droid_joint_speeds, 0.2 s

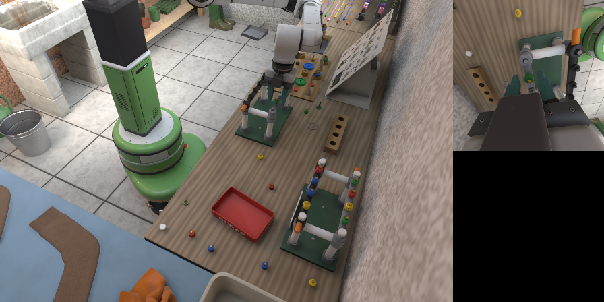R joints -40 81 92 115 -81 -92 15, 691 -117 178, 0 0 -100, -100 0 0, 39. Torso joints 505. Base. Camera 895 -963 837, -29 61 -74, 90 43 1

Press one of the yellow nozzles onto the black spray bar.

[0.19, 0.13, -0.17, -0.05, -0.19, -0.09, 0.11, 0.59, -0.003, 0.000, 0.000, 0.00]
